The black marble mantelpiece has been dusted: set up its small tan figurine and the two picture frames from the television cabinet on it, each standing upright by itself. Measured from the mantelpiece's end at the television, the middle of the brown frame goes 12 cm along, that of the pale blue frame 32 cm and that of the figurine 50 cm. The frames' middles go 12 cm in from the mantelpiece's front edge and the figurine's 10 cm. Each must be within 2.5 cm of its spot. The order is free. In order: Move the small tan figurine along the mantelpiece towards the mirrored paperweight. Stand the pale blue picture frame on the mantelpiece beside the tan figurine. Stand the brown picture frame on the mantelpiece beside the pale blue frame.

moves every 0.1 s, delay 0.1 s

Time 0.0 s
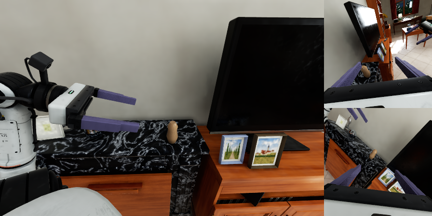C525 R571559272466529590579457543128e587605175 L480538324589535528525512404128e396586298

hold
L498505504500499500500
L495514510500498499500
L491524519501496498500
L488533527501493498497
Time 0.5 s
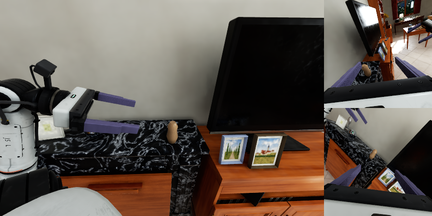C525 R571559272466529590579457543128e587605175 L479543327589534530527512405128e397589295

L489540531501492497500
L491542533501491497500
L494542535501490497500
L498542536501489496496
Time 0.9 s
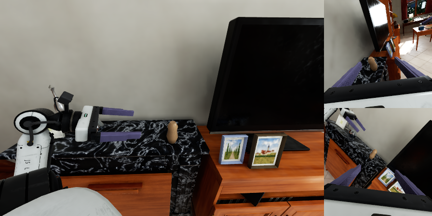C525 R571559272466529590579457543128e587605175 L474560341587529541539512409125e407605280

L505541535500488497500
L512539533498487500500
L519534529494487503500
L525528524490488507497
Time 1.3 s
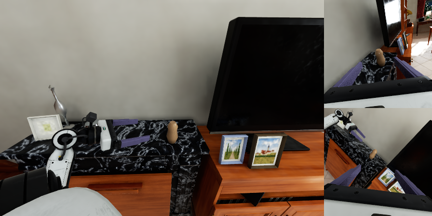C525 R571559272467529590579457543128e587605175 L478579356579527555555509417121e420614268

L532523519488489509500
L539518516488490508500e511499541
L542516516489490508500e520498546
L542517518490491508500e525496547
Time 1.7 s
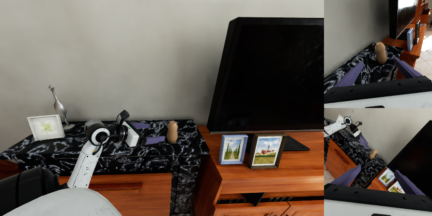C525 R571559272467529590579457543128e587605175 L494589365565546560567502426118e424615279

L536517517492493506500
L526514514494494504497
L515508508496496503497
L505503503
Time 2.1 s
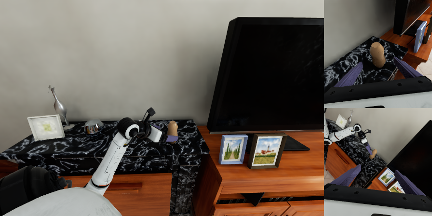C525 R571559272467529590579457543128e587605175 L508596371555558560574500433118e435613295

L500500501500500500497
L499500501500500500497
hold
hold
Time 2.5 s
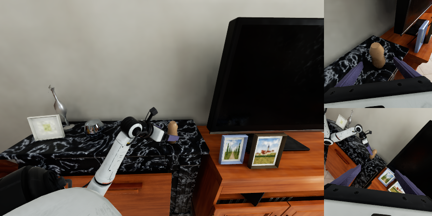C525 R571559272466529590579457543128e587605175 L509596372554559560574501433115e436613297

L501501501
L506507506
L511514512
L515518516
L516519517500500499489
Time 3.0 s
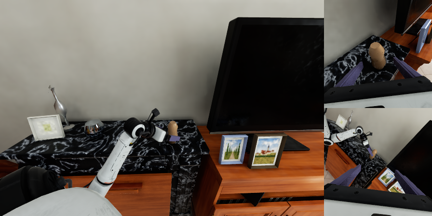C525 R571559272466529590579457543128e587605175 L511600375554559560574500433115e437613297

L513516515
L510513512500500500475
L508511510
L508509508
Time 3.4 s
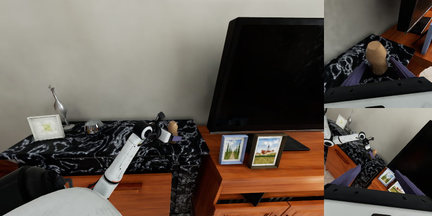C525 R571559272466529590579457543128e587605175 L517607381554559560574500433090e441613297

L505505505
hold
hold
L499500499500500500460
L500500500500500500460
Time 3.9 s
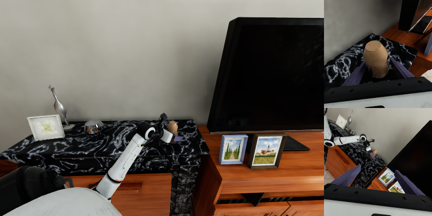C525 R571559272466529590579457543128e587605175 L519610384554559560574500433090e442613298

L500500500500500500460
hold
L500500500500500500475
hold
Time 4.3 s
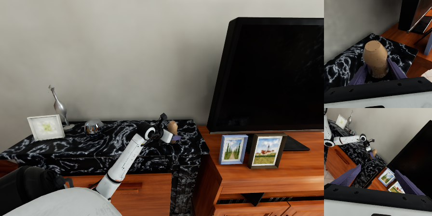C525 R571559272466529590579457543128e587605175 L519610383554559560574500433067e442613298

L500499500
L500493500
L500487500
L500483500e506497508
L500482500e507497509
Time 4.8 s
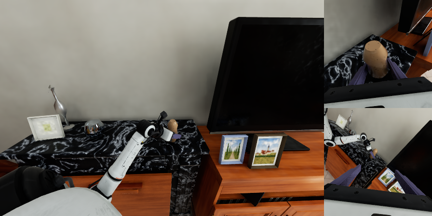C525 R571559272466529590579457543128e587605175 L519606383554559560574500433067e442613299

L500488500
hold
hold
hold
L488499500500498500500
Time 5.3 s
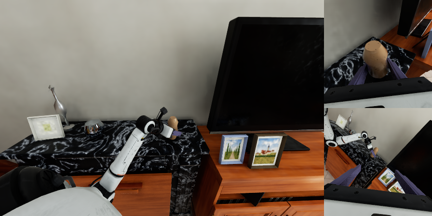C525 R571559272466529590579457543128e587605175 L519602383554559560574500433067e444612302

L475499501500497500500
L462499502500495500500
L452499503500493500500
L447499503500492500500
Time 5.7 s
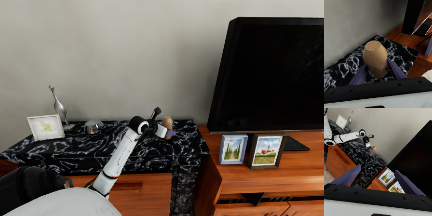C525 R571559272466529590579457543128e587605175 L509602384551559563577500437067e438612299

L445499503500492500500e479501482
L445500503499492500500e481501482
L445500503499492500500e481500484
L444500504500492501500e483499484
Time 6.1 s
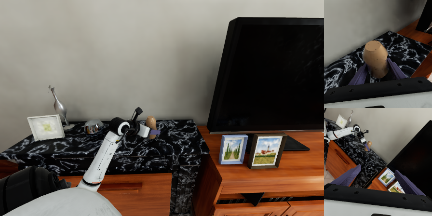C525 R571559272466529590579457543128e587605175 L485602385544559568584499446067e428613291

L444499504500492501500
L445499503500492500500
L446500503500492500500
L454505502500493500500
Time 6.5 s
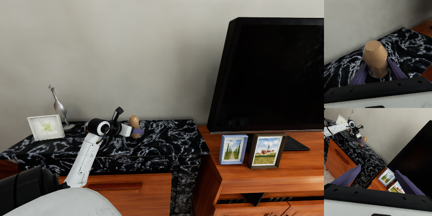C525 R571559272466529590579457543128e587605175 L460601387536559573590499457067e420612284

L464509502499494501500
L478513501
L491516500500499500500
L498514500
